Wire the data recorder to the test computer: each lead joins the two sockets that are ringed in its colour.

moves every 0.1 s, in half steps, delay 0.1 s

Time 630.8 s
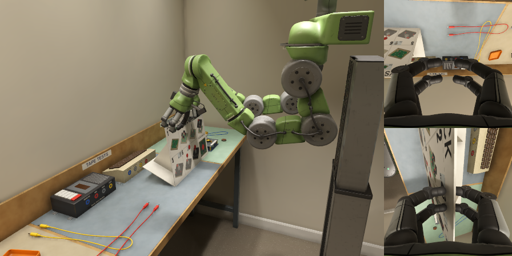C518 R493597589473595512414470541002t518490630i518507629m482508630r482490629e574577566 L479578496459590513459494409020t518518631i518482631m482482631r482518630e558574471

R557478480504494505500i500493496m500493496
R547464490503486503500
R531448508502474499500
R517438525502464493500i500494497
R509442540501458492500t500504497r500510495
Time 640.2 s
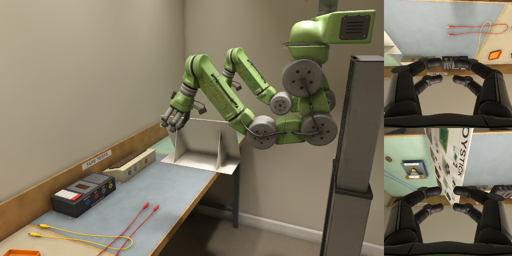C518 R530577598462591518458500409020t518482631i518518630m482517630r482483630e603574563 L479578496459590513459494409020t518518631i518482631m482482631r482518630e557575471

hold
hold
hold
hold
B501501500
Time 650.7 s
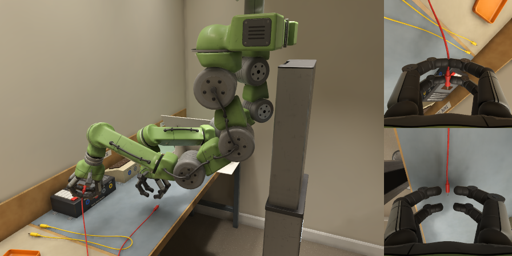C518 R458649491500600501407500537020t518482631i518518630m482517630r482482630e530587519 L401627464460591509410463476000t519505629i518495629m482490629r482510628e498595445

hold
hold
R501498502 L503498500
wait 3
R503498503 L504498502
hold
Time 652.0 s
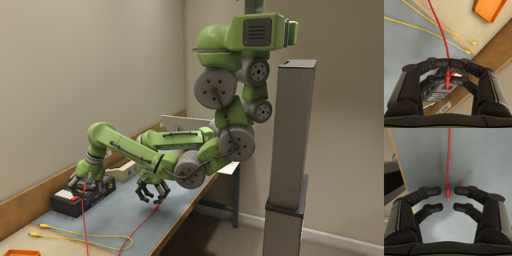C518 R458653491500600500407500537020t518482631i518518630m482517630r482482630e530588519 L401627464460591509410463476000t519505629i518495629m482490629r482510628e498595445

R500540494500500503500
R502536496
R502528499
R503524500
R504522502
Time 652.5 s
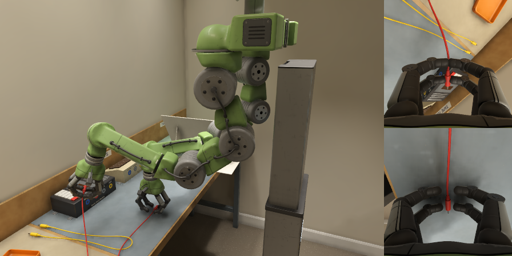C518 R458663490500600500407500536020t518482631i518518630m482517630r482482630e529591519 L401627464460591509410463476000t519505629i518495629m482490629r482510628e498595445

R503514503
R501504502
Rm500501501r500500501 L501498502
Rt500503501i500498501m500498501r500502501
Rt500505501i500496501m500496501r500504501
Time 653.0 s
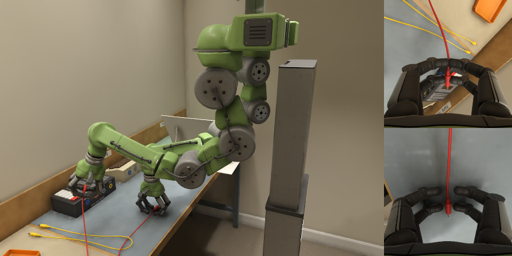C518 R458665490499600500407499536020t518482630i518518630m482517630r482482630e529592519 L401627464460591509410463476000t519505629i518495629m482490629r482510628e498595445

hold
Rt500504500i500495500m500495500r500505500
Rt500503500i500495500m500495500r500505500
Rt500503500i500495500m500495500
Rt500503500i500495500m500501500r500499500
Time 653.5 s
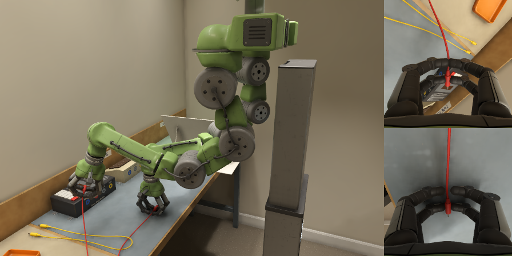C518 R457664490499600500407499536006t518489630i518511631m482512631r482487630e529592519 L401627464460591509410463476000t519505629i518495629m482490629r482510628e498595445

Rt500503500i500495500m500501500r500499500
Rt500504500i500495500
Ri500495500
Rt500504500i500495500
Rt500504500i500495500
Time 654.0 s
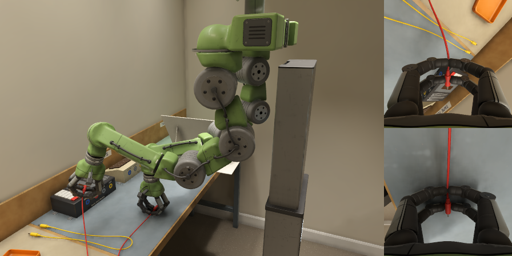C518 R457664490499600500407499536000t518492631i518507631m482513630r482486630e529592519 L401627464460591509410463476000t519505629i518495629m482490629r482510628e498595445

R506506500t500503497i500493496m500494497r500506497
Rt500511491i500482487m500482489r500518489
Rt500518485i500473476m500473479r500527480
Rt500519485i500472475m500473478r500528479
Ri500472476m500474480r500527480
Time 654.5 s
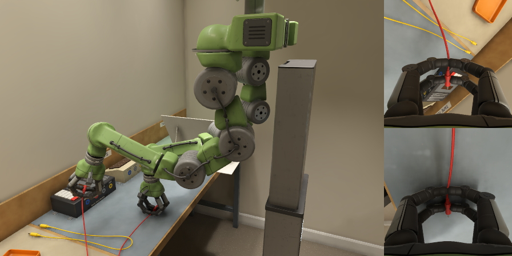C518 R457665490499600500407499537000t518494629i518506629m482510628r482489629e529592519 L401627464460591509410463476000t519505629i518495629m482490629r482510628e498595445

hold
hold
hold
R513488518502498499500 L511502509502498499500
R520472538502492499500 L519504518502494499500
R523458562501482502500 L526506530503490497500
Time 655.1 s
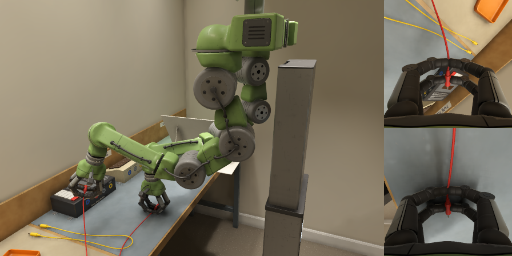C518 R459662493499600500406499534000t518494629i518506630m482510628r482489628e532592521 L402628466461592508410464474000t519505629i518495629m482490629r482510628e499595445

R523454581502472506500 L533508538507486496500
R518460591505462506500 L532508536510478494500
R512468596507454505500e535512525 L528508529512474492500e503500503
R506474598508450506500 L524508527513472491500e507496502
R505476597508448506500 L525510529513472491500e507498502
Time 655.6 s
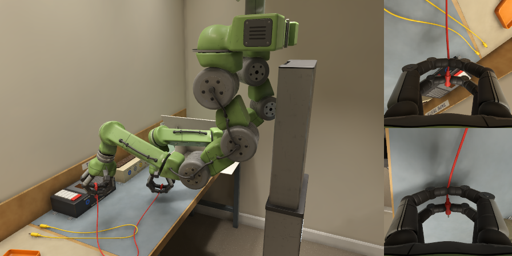C518 R463653515494600502400494503000t518494629i518506630m482510628r482489628e541593527 L409630474464593509415471456000t519505629i518495629m482490629r482510628e501596446

R505474597510448505500e514504509 L525510529512472489500e504504505
R506474595512450505500e519506513 L526508530512474489500e498502504
R508474597512450505500 L526506530512472492500
R508476597512450505500 L529508530511472491500
R506474595512450505500 L528510529511472491500
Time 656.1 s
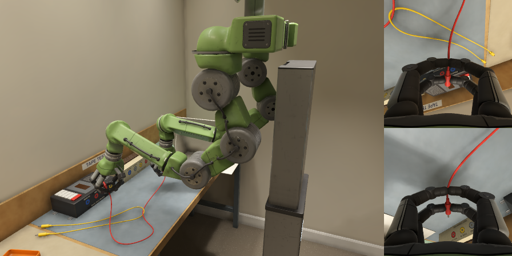C518 R464646544486599506413491452000t518494629i518506630m482510628r482489628e549596532 L417633483470595511430486430000t519505629i518495629m482490629r482510628e503596447

R506474595514450504500 L526510530511472491500
R505474597515450502500 L526508530511472491500
R506476595515450502500 L526508530509472489500
R507476590515452502500 L524508527509474489500
R506478580513458502500 L523508523509476492500
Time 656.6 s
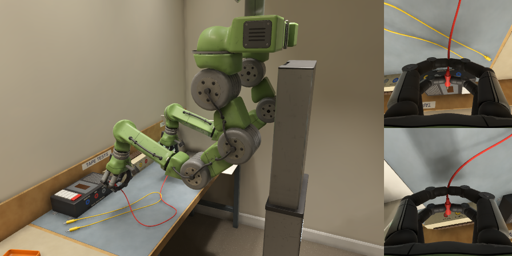C518 R465639570479597510444497417000t518494629i518506630m482510628r482489628e548597535 L424636491476596512450499413000t519506629i518495630m482490629r482510628e504598448

R505484557511470501500 L517506517506484495500
R502490533508482501500 L511502509505490496500
R501494513 L505500503
R501496502
hold
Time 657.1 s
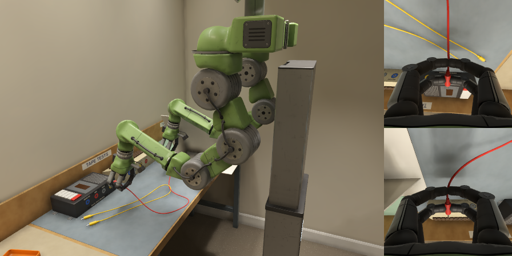C518 R465637579477597512458501409000t518494629i518506630m482510628r482489628e546597537 L426637494478597513458503409000t519506629i518495629m482490629r482510628e504598448

hold
hold
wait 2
R500500497
hold
hold
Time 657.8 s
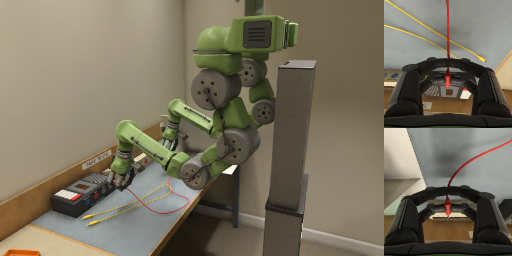C518 R465637579477597512458501409000t518494629i518506630m482510628r482489628e546597537 L426637494478597513458503409000t519506629i518495629m482490629r482510628e504598448

hold
R487510503496500495500 L487510503496500495500
R471522509492500488500 L471524512491500489500
R452538515490500482500 L455540521487500482500
R445550519489500478500 L447550525486502478500
R452554515491500481500 L453554520489502481500
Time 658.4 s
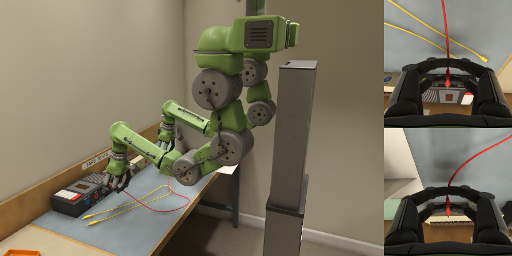C518 R458643581487599506458500409000t518494629i518506630m482510628r482489628e531594544 L419644497488599506458501409000t519506629i518495629m482490629r482510628e490595457

R467552510494500487500 L468552512492500488500
R484544506496500493500 L484544506496500493500
R493532504499500496500 L493532504498500494500
R497516503499500498500 L496518501
R494506502 L494506502
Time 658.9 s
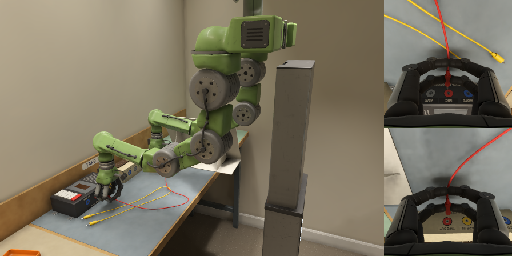C518 R451656584498600501458500409000t518494629i518506630m482510628r482489628e522593549 L412656500499600500458499409000t519506629i518495629m482490629r482510628e480593462

R493502504 L493502504
R493500504 L491500502
L496498501
hold
hold
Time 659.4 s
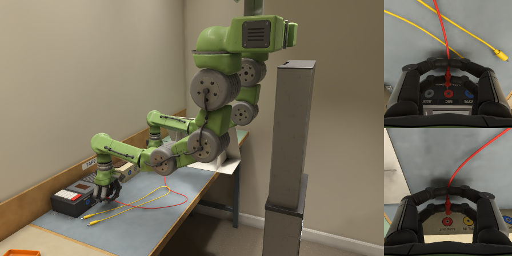C518 R449656585498600500458499409000t518494629i518506630m482510628r482489628e520592550 L410657501499600500458499409000t519506629i518495629m482490629r482510628e479593463

hold
R502498499
hold
hold
hold
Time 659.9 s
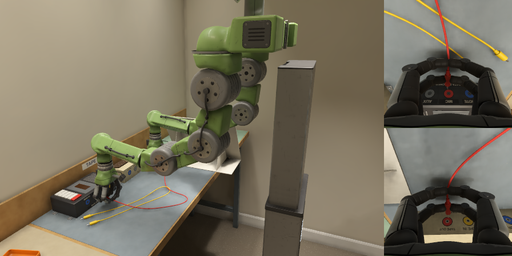C518 R449656584497600500458499409000t518494629i518506630m482510628r482489628e520592550 L410656501499600500458499409000t519506630i518495629m482490629r482510628e479593463

hold
L502498499
L497498500
L493500501
L490502501
L490502501501500502500
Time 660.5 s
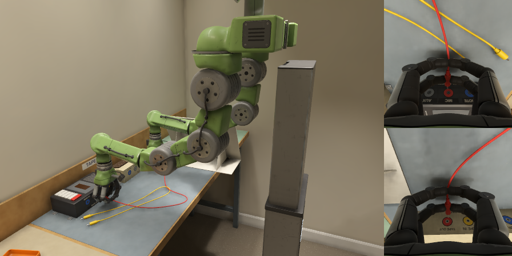C518 R449656584497600501458499409000t518494629i518506630m482510628r482489628e520592550 L409657501499600500458499409000t519506630i518495629m482490629r482510628e477592463

L491500502
L493498501
L493498501
L491500502
L491498502
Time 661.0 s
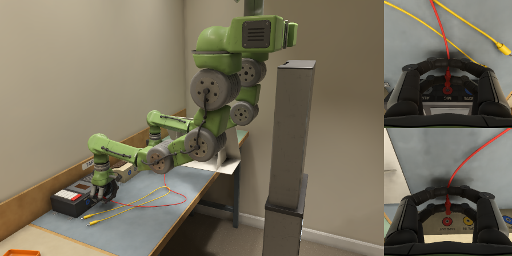C518 R449656584497600501458499409000t518494629i518506630m482510628r482489628e520592550 L406657502498600500458500409000t519506630i518495629m482490629r482510628e475591464

L491498502
L493498504
L490496504i500528476
L487496506
L487498506
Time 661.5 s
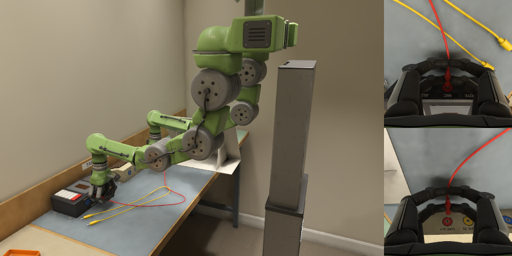C518 R449656584497600501458499409000t518494629i518506630m482510628r482489628e520592550 L404657503498600500458500409000t519506630i518495629m482490629r482510628e473590465

L486496505
L482496507
L478496508
L478496508
L484498506
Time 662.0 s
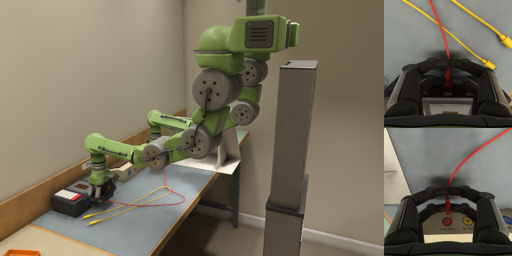C518 R450656584497600501458499409000t518494629i518506630m482510628r482489628e520592550 L403657503498600501458500409000t519506630i518495630m482490629r482510629e471589466

hold
hold
L496496501
L505496496
L507498496
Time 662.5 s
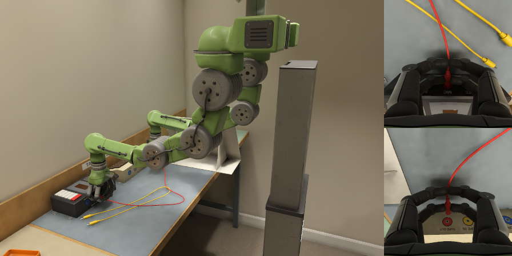C518 R449656585497600500458499409000t518494629i518506630m482510628r482489628e520592550 L403657503498600501458500409000t519506630i518495630m482490629r482510629e472590466

hold
hold
hold
hold
hold
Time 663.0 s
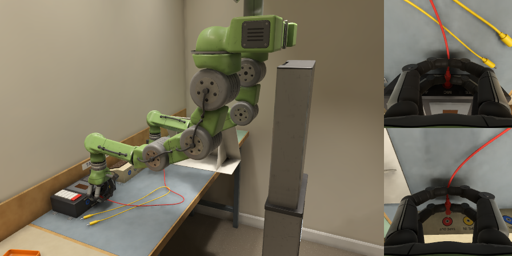C518 R449656585497600500458499409000t518494629i518506630m482510628r482489628e520592550 L403657503498600500458500409000t519506630i518495630m482490629r482510629e472590466

L502498499
hold
L503498497
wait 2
Lt500486489i500522482m500522485r500478485
Lt500498496i500507494m500509495r500491495
Lt500509500i500492500m500497501r500504501
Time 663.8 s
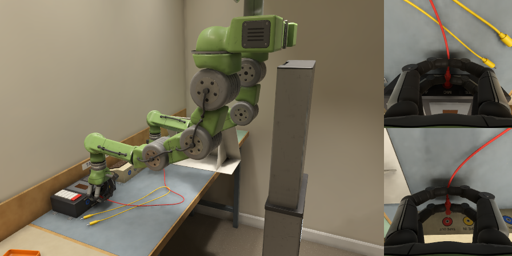C518 R449656585497600500458499409000t518494629i518506630m482510628r482489628e520592550 L403657503498600500458500409000t519506630i518495630m482490629r482510629e472590466

Lt500510501i500488501m500494502r500507502
Lt500510501i500487501m500494501r500507501
Lt500505501i500492501m500495501r500505501
Lt500501500i500498500m500498500r500502500
Lr500499500
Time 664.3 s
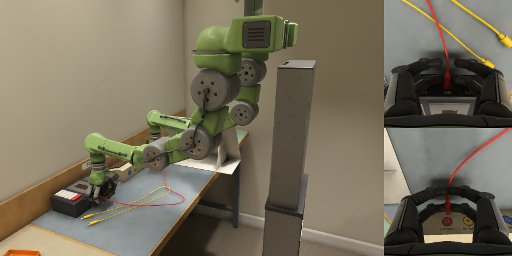C518 R449656584497600500458499409000t518494629i518506630m482510628r482489628e520592550 L403657503498600500458500409019t519518630i518482630m482482631r482518630e472590465

Lm500501500r500499500
L504498499
hold
L503498497
L502490499
L502478499
L502466499
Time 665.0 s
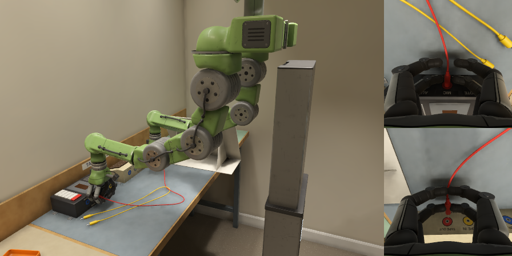C518 R449656584497600500458499409000t518494629i518506630m482510628r482489628e520592550 L403656503498600501458500409018t519517630i518483630m482483631r482517630e473590465

L503458497
L506444489500496500500
L509430476501492502500
L514436464505474509500
L519452452508452515500
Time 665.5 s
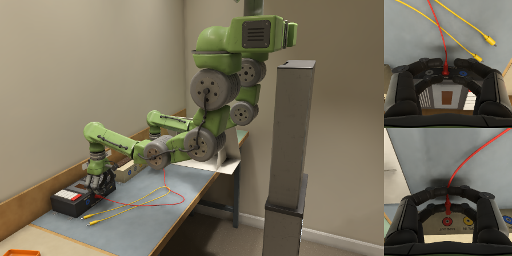C518 R449656585498600500458499409000t518494629i518506630m482510628r482489628e520592550 L404641500496600502462500407018t519517630i518483630m482483631r482517630e476588462

L524464439512440516500
L526468432514438517500
L525470428516438515500
L525472428517440514500
L521476442516450512500
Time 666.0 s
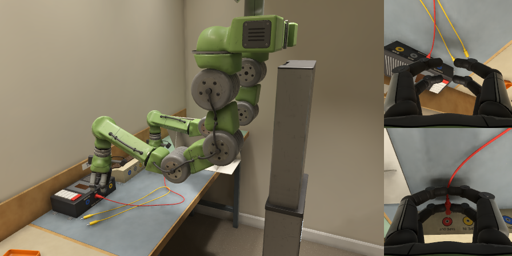C518 R449656584497600500458499409000t518494629i518506630m482510628r482489628e520592550 L410632483478597508516511402018t519517630i518483630m482483631r482517630e493597450

L517484459512464508500
L509492476507480505500
L503496492
hold
hold
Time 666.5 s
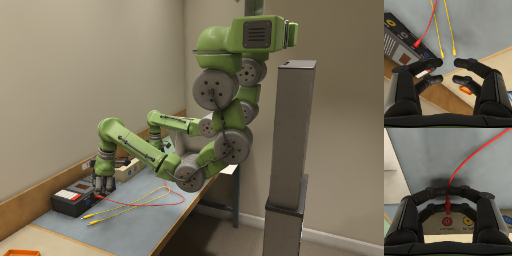C518 R449656584497600500458499409000t518494629i518506630m482510628r482489628e520592550 L412629475471595510537521409018t519517630i518483630m482483631r482517630e498599447

hold
R502498499
R498500501
R494500505502502499500
R492500507
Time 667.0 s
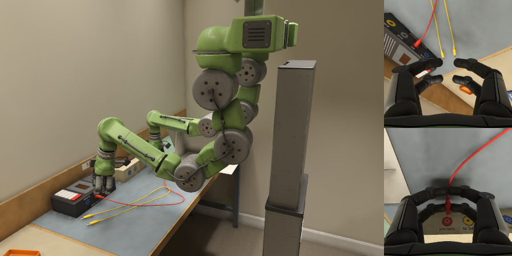C518 R448656585498600501457500410000t518494629i518506630m482510628r482489628e519592550 L412629475471595510536520409018t519517630i518483630m482483631r482517630e498599447

R493502504
R493502504
R494500505
R494500505
R491498505500500500500
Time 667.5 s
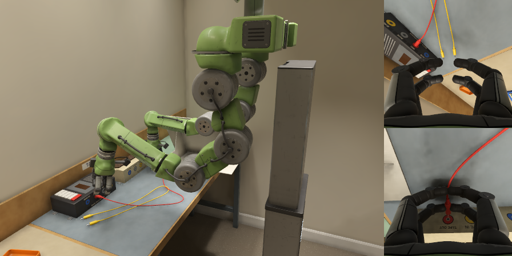C518 R446657587498600501457500410000t518494629i518506630m482510628r482489628e516590551 L412629476471595510536520409018t519517630i518483630m482483631r482517630e498599447

R491498505
R491498505
R493498504
R490498504i500471476
R488498505
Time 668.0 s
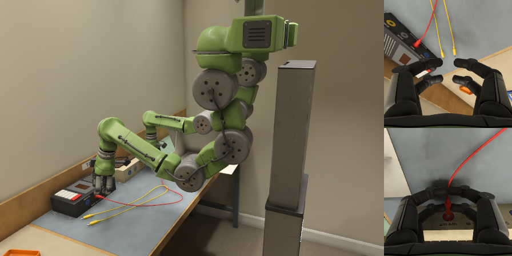C518 R444657588499600501457500410000t518494629i518506630m482510628r482489628e514589553 L412629475471595510536520409018t519517630i518483630m482483631r482517630e498599447

R487498506
R484496506m500473480
R482494507t500519485
R479496510
R477496510
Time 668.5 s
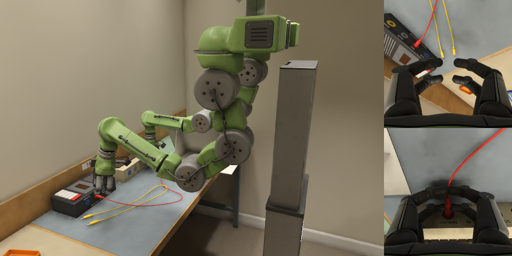C518 R443657588499600501457501410000t518494630i518506630m482510628r482489628e511588554 L413628475470595510536521409018t519517630i518483630m482483631r482517630e498599447

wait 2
L498502501
hold
R488496505
R499496498
R507498496r500527480
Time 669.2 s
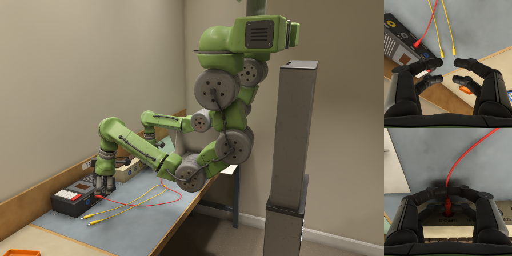C518 R442657589498600501457500410000t518494630i518505630m482510628r482489628e511587554 L413629475470595510536521409018t519517630i518483630m482483631r482517630e498599447

hold
R505498496
hold
hold
hold
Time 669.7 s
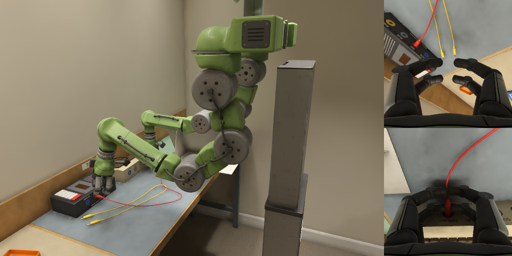C518 R442657588498600501457500410000t518494630i518505630m482510628r482489629e512588553 L412629476471595510536520409018t519517630i518483630m482483631r482517630e498599447

hold
Rt501515488i500477481m500477484r500523484
Rt500504495i500491492m500490494r500511494
R506498498t500492501i500508500m500503501r500498501
Rt500490501i500512501m500507502r500495502
Rt500489501i500513501m500507502r500494501
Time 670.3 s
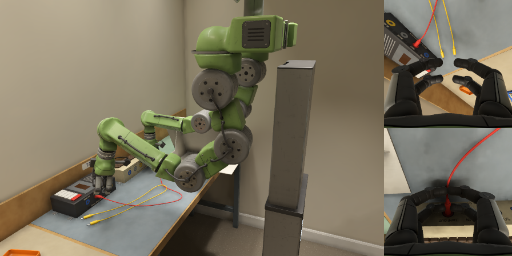C518 R442657588498600501457500410001t518490630i518508629m482512629r482487630e513588553 L412629475471595510536520409018t519517630i518483630m482483631r482517630e498599447

Rt500494500i500508501m500506501r500495501
Rt500499500i500502500m500502500r500498500
hold
Rm500499500r500501500
hold
hold
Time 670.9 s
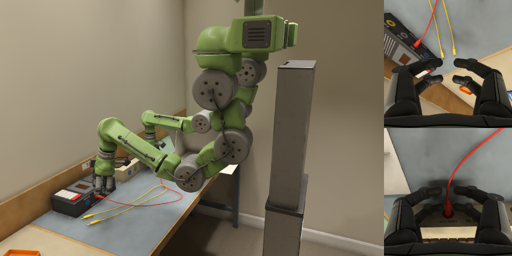C518 R443657588499600501457500410018t518483631i518517631m482517631r482483631e513588553 L412629475471595510536520409018t519517630i518483630m482483631r482517630e498599447

hold
R502490499
R502480499
R502468499
R503458500t500499500i500501500m500501500r500499500 Lt500501500i500499500m500499500r500501500
R504440499
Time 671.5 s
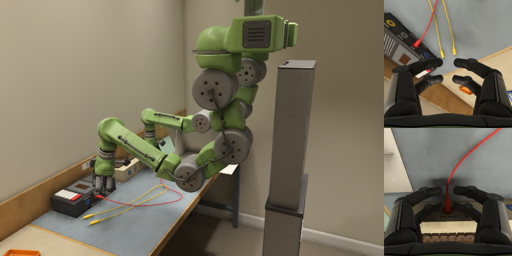C518 R442653588498600501457500410018t518483631i518517631m482517631r482483631e513587553 L412629475471595510536520409018t519517630i518483630m482483631r482517630e498599447

R509422498 L502500499
R519408494502500506500 L499512498499498496500
R530402492506500510500 L496526498498494489500
R536400493508500515500 L494532500498492486500
R537400491508500515500 L494532500497492487500
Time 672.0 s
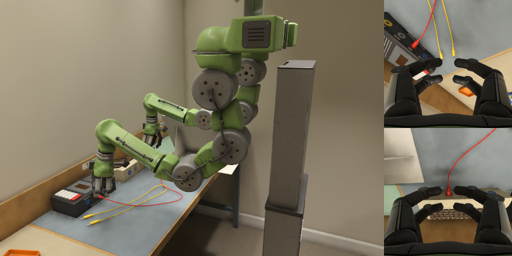C518 R447629587492600505457501410020t518482631i518518631m482518631r482483631e521583550 L411633475476597508540517410020t519518630i518482630m482482631r482518630e495599448

R539402490508500515500 L496532501497494487500
R538402488508500515500 L496530501498494489500
R537402491508500515500 L494532500498492489500
R537402491509500513500e528480489 L494532500497492487500
R539402490509500513500e523484490 L494532500497492487500
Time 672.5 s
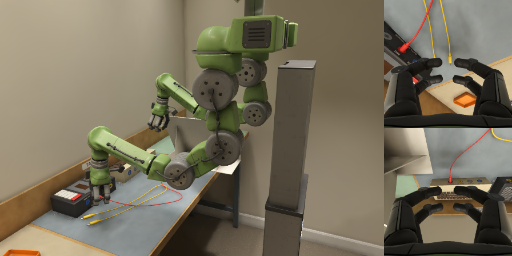C518 R456603585477596513457501410020t518482631i518518631m482518631r482483631e531578545 L410642475488599504548509413020t519518630i518482630m482482631r482518630e488598450

R538402488508498515500e516486494 L494530500498494489500e484498506
R535408491508498515500e511486498 L494528500498494489500e477490507
R533418492508500512500e510480496 L496526501496494490500
R524438495505500509500e507482499 L497520500496496493500
R516460497502500506500e503488500 L500512500499498496500
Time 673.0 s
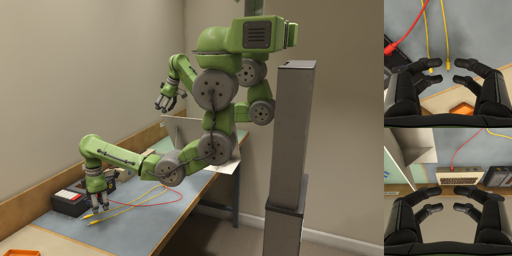C518 R464580583465592520457503410020t518482631i518518631m482518631r482483631e535575543 L408650476498600501553502415020t519518630i518482630m482482631r482518630e483596452

R509480498e500494500 L500504500
Re498498501 L502500499
R503498500500500500500
hold
hold
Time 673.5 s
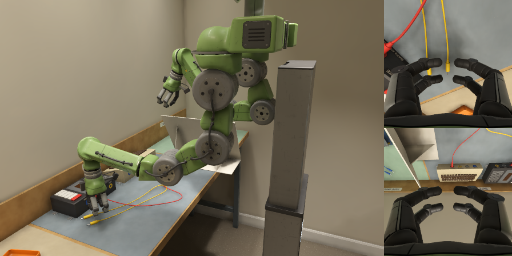C518 R466575583463591521457503410020t518482631i518518631m482518631r482483631e536574543 L408651475500600500554500416020t519518630i518482630m482482631r482518630e481596452

hold
L503522500500498500500
L501544502
L500548500
L502542499
L502536499
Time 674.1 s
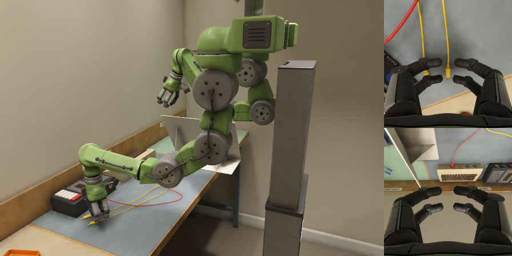C518 R466575583463591521457503410020t518482631i518518631m482518631r482483631e536574543 L408660476500600500555500416020t519518630i518482630m482482631r482518630e481599452

L502528499
L502516499
hold
R502500499 Lt500495501i500504501m500504501r500496501
hold
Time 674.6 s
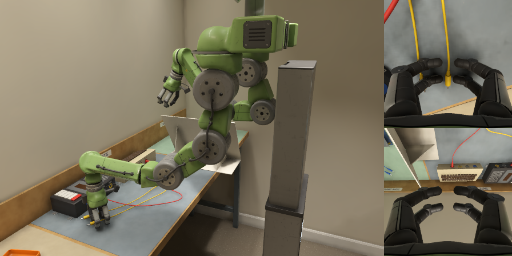C518 R466575583463590521457503410020t518482631i518518631m482518631r482483631e536574543 L408665476500600500555500416019t519518630i518482630m482483630r482517630e481600452

Lm500505500r500495500
L504506499t500497500i500505500m500505500r500495500
Lt500497500i500505500m500505500r500495500
Lm500499500r500501500
Lt500497500i500505500m500499500r500501500
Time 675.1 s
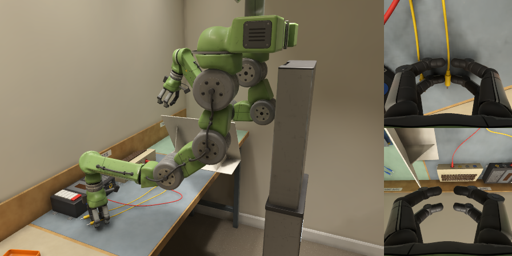C518 R466575583463591521457503410020t518482631i518518631m482518631r482483631e536574543 L407665476500600500555500416007t519512630i518488630m482488631r482512631e481600452

Lt500497500i500505500
Lt500497501
Lt500497501i500504501
Lt500497501i500505501
Lt500496500i500505500
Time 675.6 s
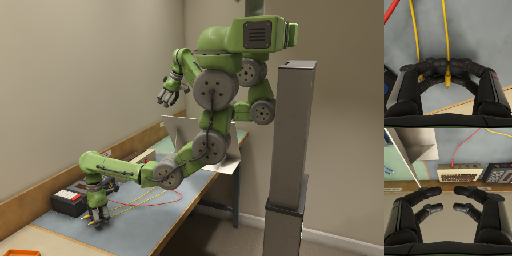C518 R466575583463591521457503410020t518482631i518518631m482518631r482483631e536574543 L407664476500600500555500416000t519508631i518493631m482487630r482513630e481600452

Lt500497498i500506497m500506498r500495498
Lt500489492i500517488m500518490r500483490
Lt500483485i500526477m500527480r500473480
Lt500481484i500528475m500528477r500472478
Lt500481485i500528476m500527478
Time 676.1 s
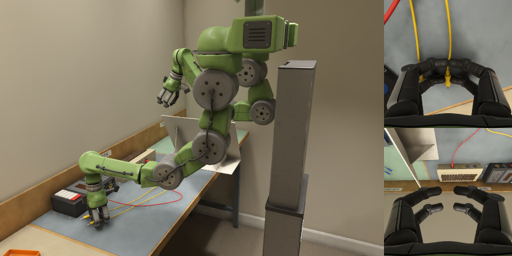C518 R466575583463591521457503410020t518482631i518518631m482518631r482483631e536574543 L407665476500600500555500416000t519507629i518494630m482490629r482510629e481600452

Lm500527480r500474480
hold
Lt499482486
hold
hold
hold
